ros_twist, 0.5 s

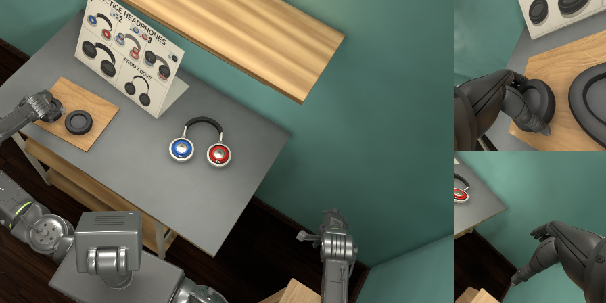R 401 -414 1188, 0 0 -100, 100 0 0, 81, tips 13 -10 103, 18 89 104, 3 90 105, -11 90 102, -24 88 86. L 486 576 884, -1 0 -100, -81 -59 1, 81, tips 13 12 103, 18 -92 103, 3 -91 104, -11 -89 102, -24 -85 87. Base. Camera -41 -186 2341, 42 8 -91, 41 -90 11

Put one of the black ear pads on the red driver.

right_twist: {linear: {x: 0.000, y: 0.000, z: 0.000}, angular: {x: 0.00, y: 0.00, z: 0.00}}
right_gripper: {position: 0.081}
right_thumb: {thumb_x: 0.000, thumb_y: 0.000, thumb_z: 0.000}
right_index: {index_x: 0.000, index_y: 0.000, index_z: 0.000}
right_middle: {middle_x: 0.000, middle_y: 0.000, middle_z: 0.000}
right_ring: {ring_x: 0.000, ring_y: 0.000, ring_z: 0.000}
right_little: {little_x: 0.000, little_y: 0.000, little_z: 0.000}
left_twist: {linear: {x: 0.005, y: -0.029, z: 0.112}, angular: {x: 0.00, y: 0.00, z: 0.00}}
left_gripper: {position: 0.076}
left_thumb: {thumb_x: 0.000, thumb_y: 0.000, thumb_z: 0.000}
left_index: {index_x: 0.000, index_y: 0.000, index_z: 0.000}
left_middle: {middle_x: 0.000, middle_y: 0.000, middle_z: 0.000}
left_ring: {ring_x: 0.000, ring_y: 0.000, ring_z: 0.000}
left_little: {little_x: 0.000, little_y: 0.000, little_z: 0.000}
cmd_vel: {linear: {x: 0.000, y: 0.000}, angular: {z: 0.000}}
